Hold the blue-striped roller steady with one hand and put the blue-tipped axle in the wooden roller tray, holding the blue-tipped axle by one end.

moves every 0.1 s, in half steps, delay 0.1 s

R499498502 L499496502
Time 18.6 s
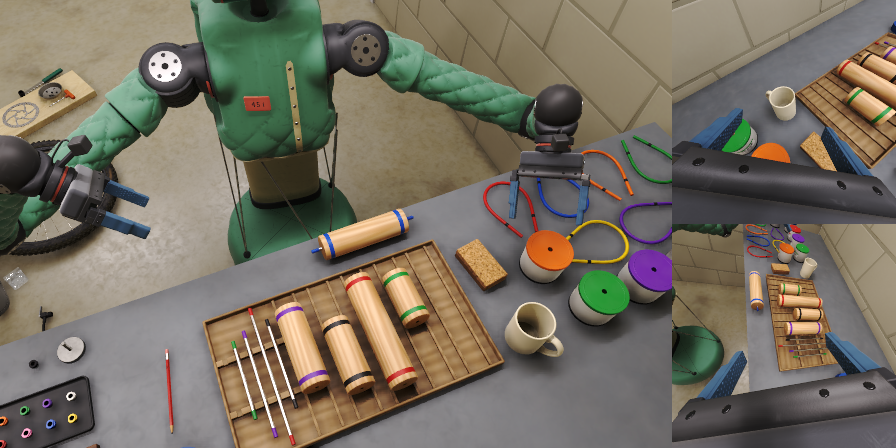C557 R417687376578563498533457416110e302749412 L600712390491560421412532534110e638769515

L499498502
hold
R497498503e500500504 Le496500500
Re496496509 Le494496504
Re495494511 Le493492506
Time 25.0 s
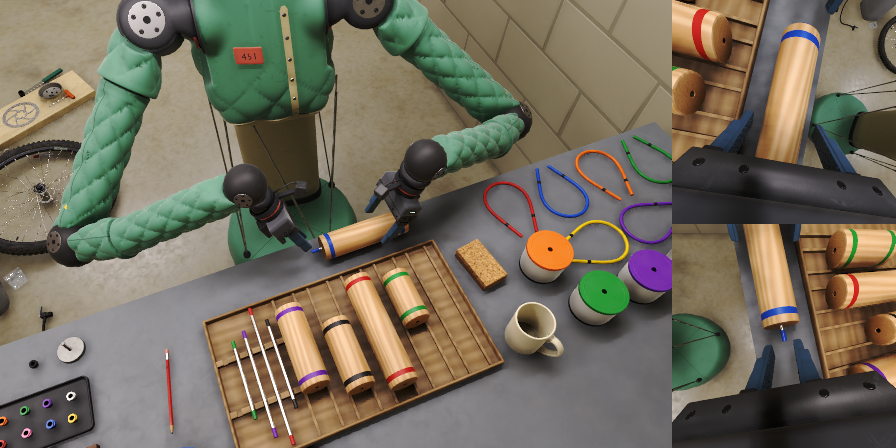C557 R481755402549586490536470412028e342763411 L521759416457589483462499593082e617766510

R515520500 L488518497498500499460
R514520502 L494506500499500497460
R513518501 L497500501501500498460
R511516500 L497498501500500500490
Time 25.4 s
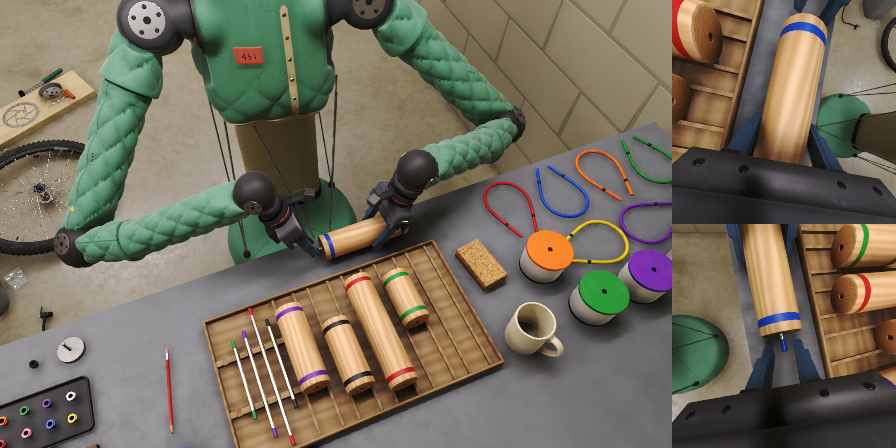C557 R485760402549586490536470412028e344765412 L518764415458589483463500593059e615769511

R506508500 L497498501500500500490
L497498501500500500490
hold
hold
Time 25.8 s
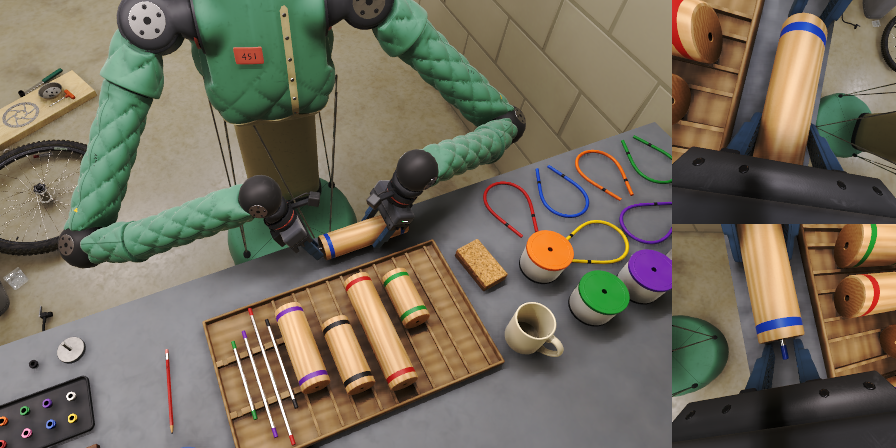C557 R487762402549586490536470412028e346767413 L518764415458589483463500593060e615769511

hold
R497498501
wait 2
R497498501498500499490
R498498499498500499472
hold
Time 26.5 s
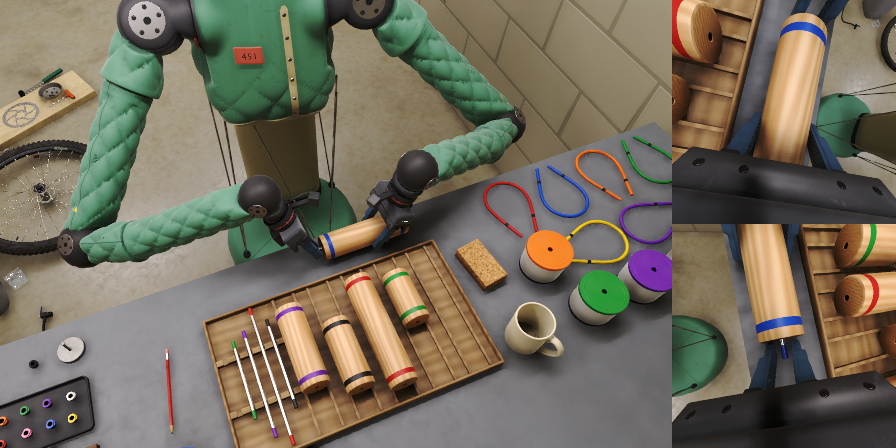C557 R487762402550586490536469412011e345767413 L518764415458589483463500593060e615769511

hold
hold
R496498500
R484498496
R468498489
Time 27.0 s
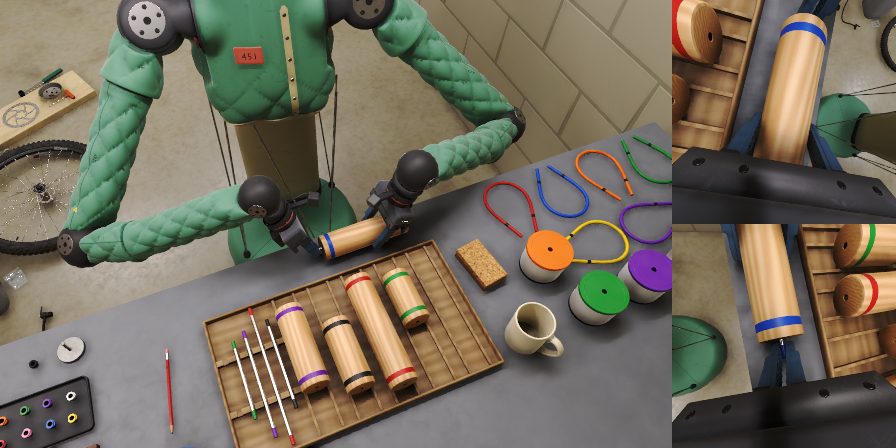C557 R486762402550586490536469412007e345767413 L518764415458589483463499593060e614769511

R449498482
R434498475
R423498471
R420498469
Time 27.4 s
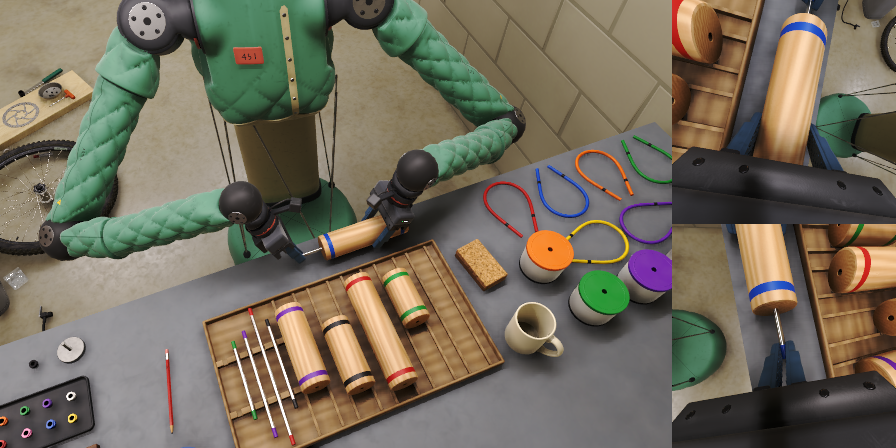C557 R476762397550586490536469412007e335763416 L518764415458589483462500593060e614769511

R416498468
R418498469
R418498469
R416498468
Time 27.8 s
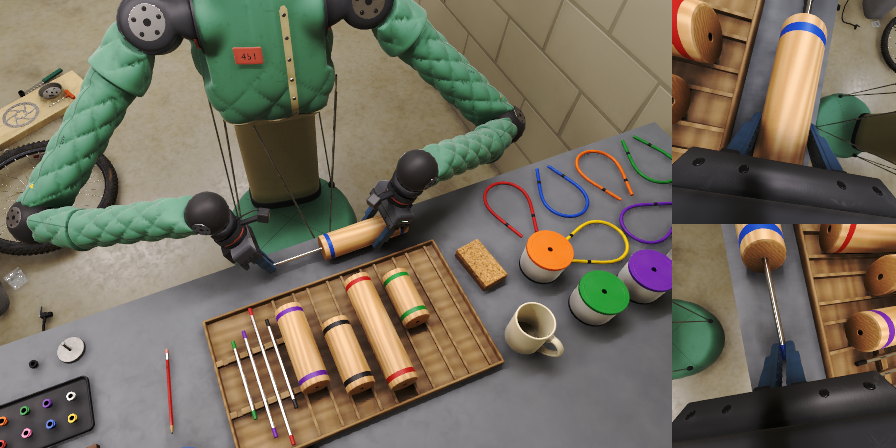C557 R459762391550586490536469412007e318755422 L518764415458589483462500593060e615769511

R417498466
R418498467
R418498469
R418496469
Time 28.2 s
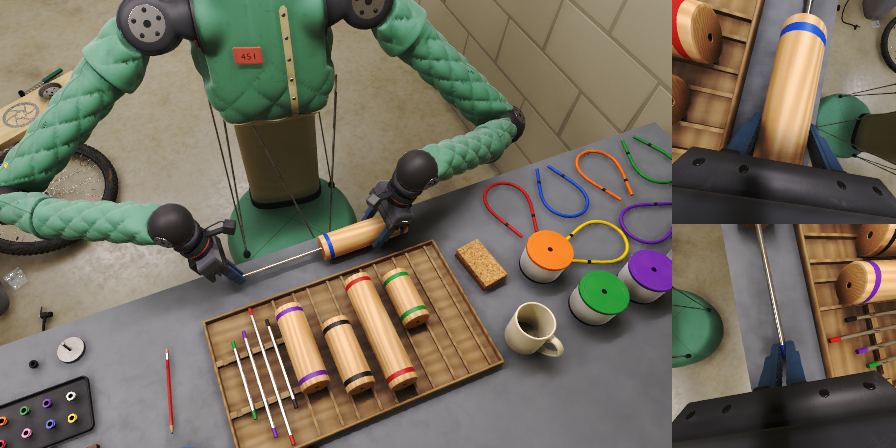C557 R442763384550586490536469412007e302746431 L518764415458589483462500593060e615769511

R418492469
R423484471
R444456477
R469428487
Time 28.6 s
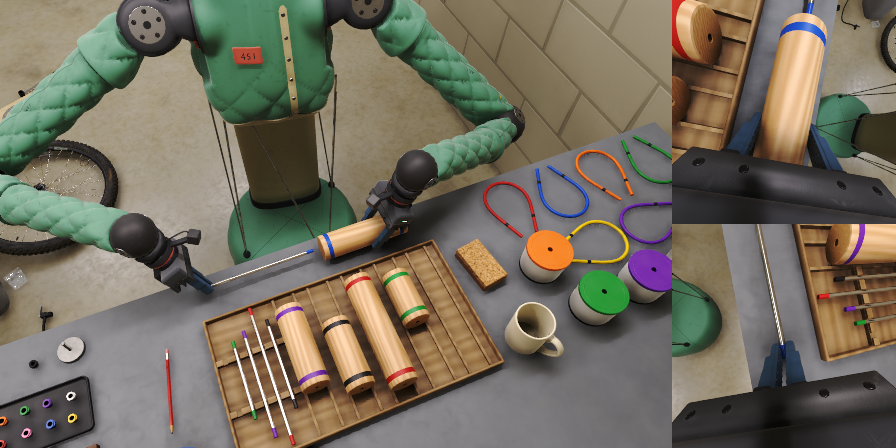C557 R426761377550586490536469412007e289735439 L518764415458589483463500593060e615769511

R489426495
R497442501
R503470503
R501488503
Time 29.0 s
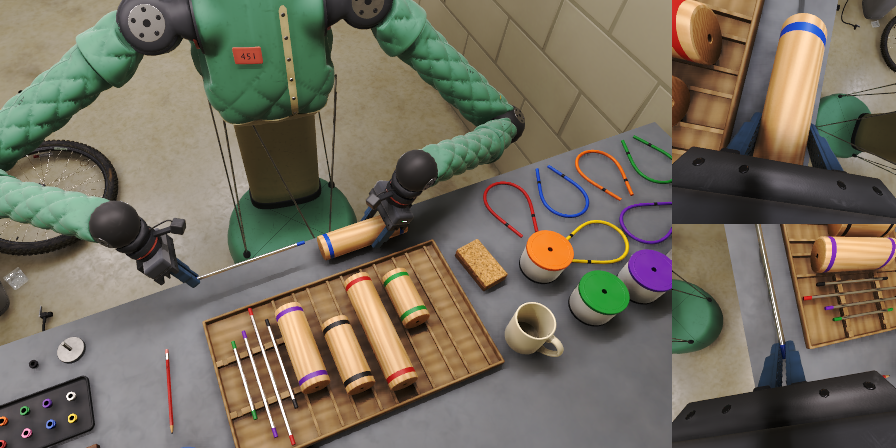C557 R423748376549586489536469412007e287728438 L518764415458589483463500593060e614769511

R501496503501500498500
hold
R501496503501502498500
R505496498503510499500
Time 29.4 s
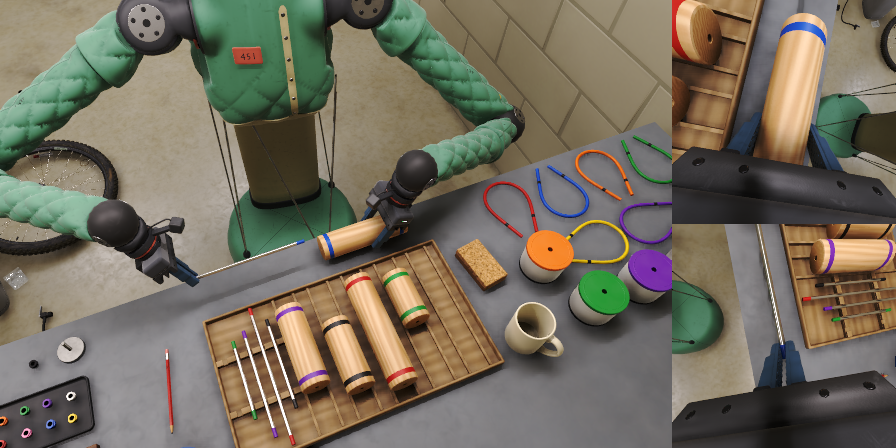C557 R423748376550586490536469412007e287728438 L518764415458589483463500593060e614769511

R508496490503518497500
R513496484506528496500
R513496479506534496500
R513496479508538497500
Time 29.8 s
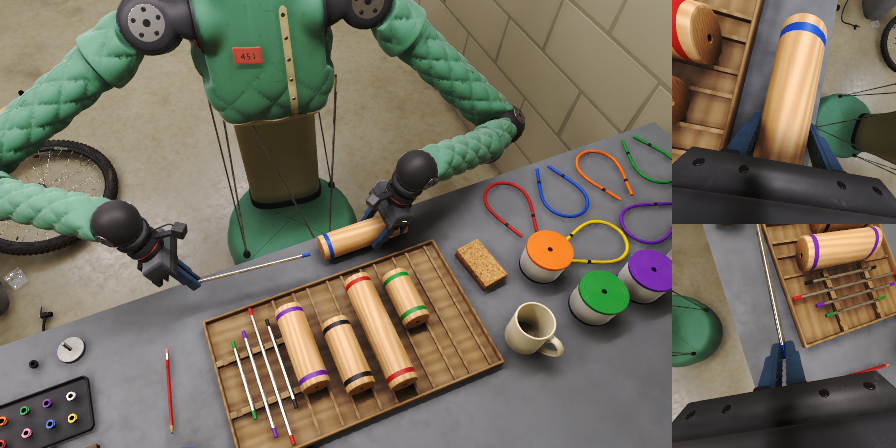C557 R425747373549586485521472406007e288729437 L518764415458589483463500593060e614769511

R513496479508538497500
R513496479508538497500
R513498479508538497500
R512498481509538495500
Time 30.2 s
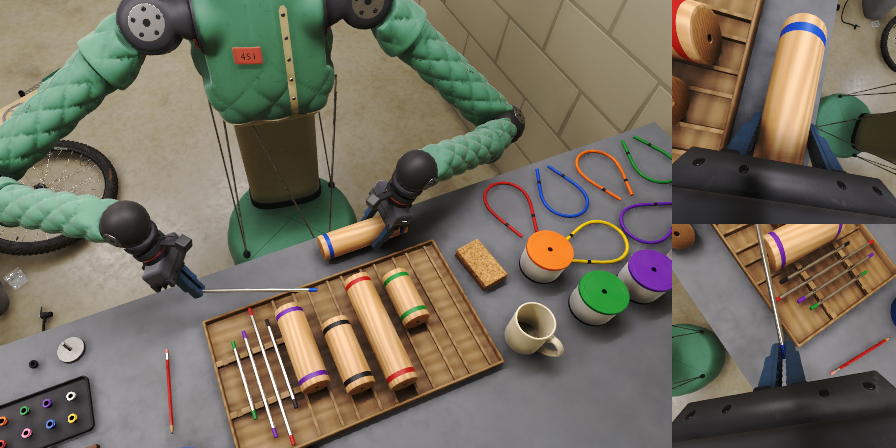C557 R427747368546586477494477403007e292733434 L518764415458589483463500593060e614769511

R512496481509540495500
R512496481506538496500
R512496481506538496500
R512498481508540497500
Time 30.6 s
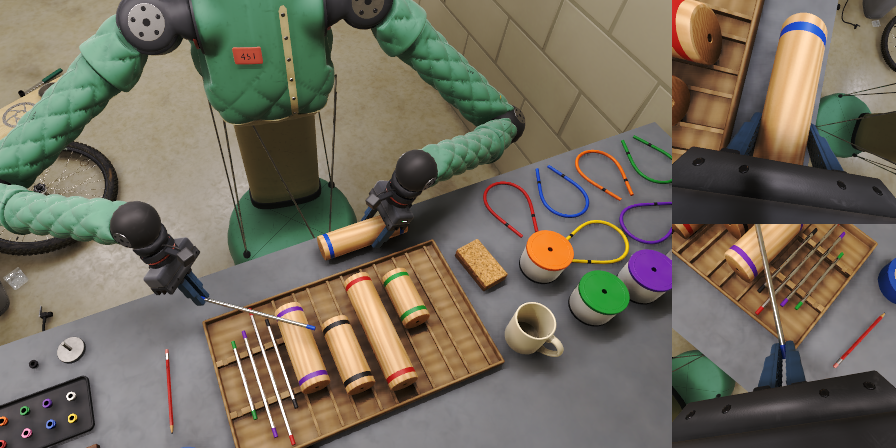C557 R429748364540586469466483407007e297738430 L518764415458589483463500593060e614769511

R510496480508538497500
R512496481508538497500
R510498480506538496500
R511500483506538496500
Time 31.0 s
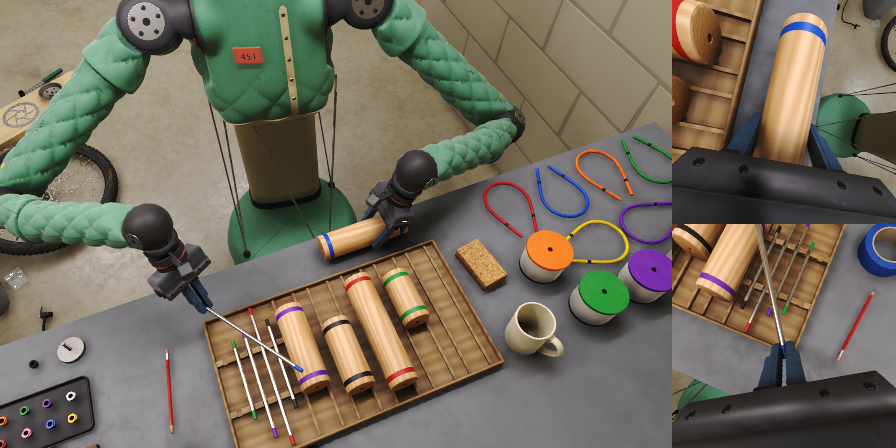C557 R432748359533588465442490420007e304743426 L518764415458589483463500593060e614769511

R509502482506538496500e544534481
R509504482508536497500e544532481
R509508484506534496500
R507510488506532496500
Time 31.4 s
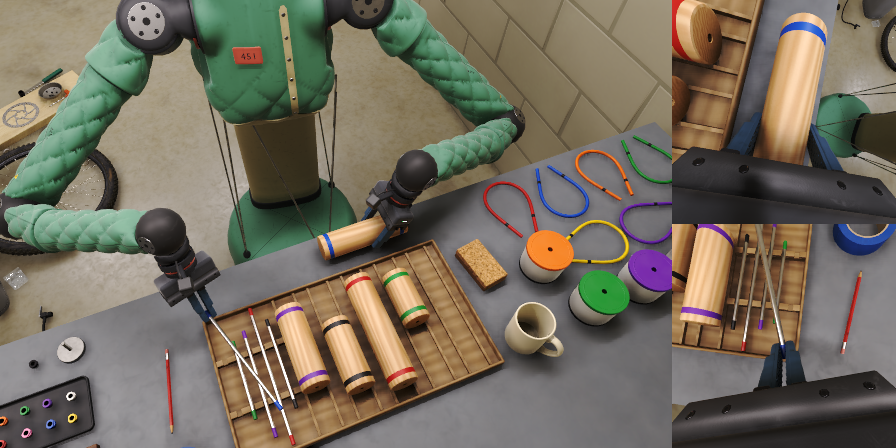C557 R433749355525589462422495438007e312748422 L518764415458589483463500593060e614769511

R508514490505528498500
R506522490505526498500
R506530491503524497500
R502538494503522497500
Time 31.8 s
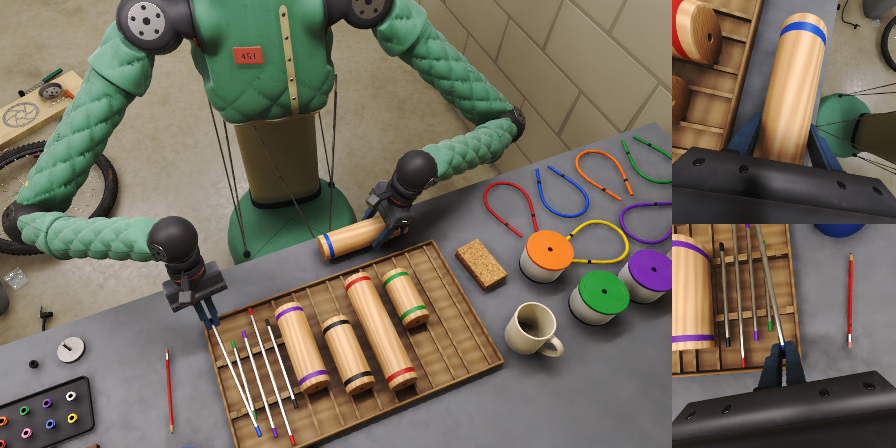C557 R435753353519590461411499455007e318752420 L518764415458589483463500593060e614769511

R501538498501516498500
R499524502
hold
R499496502500500500500
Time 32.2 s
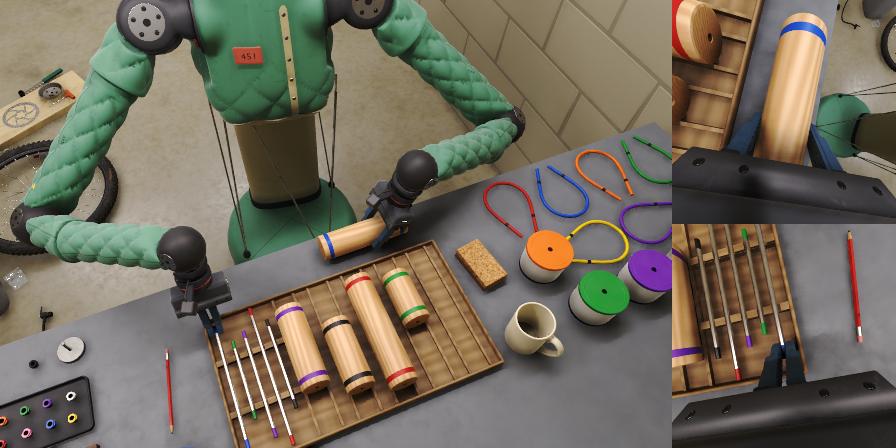C557 R435760352516590460407500463007e320757422 L518764415458589483463500593060e615769511

hold
hold
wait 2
R501496503
hold
